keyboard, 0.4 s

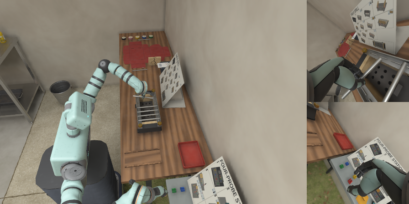R 18 976 318, 0 100 0, 91 0 41, 33, tips 13 17 105, 20 62 105, 5 62 106. L -75 982 1012, -8 100 0, -7 -1 -100, 6, tips 13 -29 104, 18 -47 106, 3 -48 106. Base. Camera 2026, 0 72 70, 100 0 0

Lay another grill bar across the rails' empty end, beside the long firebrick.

R> x1 L> d10 f27 w63 q10 x6
